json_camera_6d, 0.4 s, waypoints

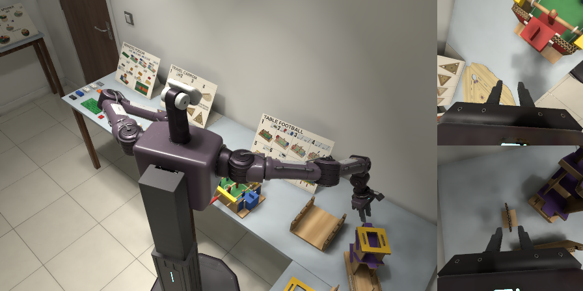R 662 320 1564, 30 86 42, -73 49 -49, 34. L -175 19 1897, 19 40 90, -17 91 -37, 33. Base. Camera 1446, -2 -74 -68
{"right": {"position": [0.662, 0.320, 1.564], "rotation": [0.619, 0.156, -0.770, -0.726, 0.488, -0.485], "gripper": 0.034}, "left": {"position": [-0.175, 0.019, 1.897], "rotation": [0.968, 0.083, -0.237, -0.169, 0.913, -0.372], "gripper": 0.033}, "base": [0.000, 0.000, 0.000]}

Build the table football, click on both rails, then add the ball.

{"right": {"position": [0.674, 0.326, 1.559], "rotation": [0.667, 0.070, -0.742, -0.658, 0.523, -0.542], "gripper": 0.034}, "left": {"position": [-0.175, 0.019, 1.897], "rotation": [0.968, 0.083, -0.237, -0.169, 0.913, -0.372], "gripper": 0.033}, "base": [0.000, 0.000, 0.000]}
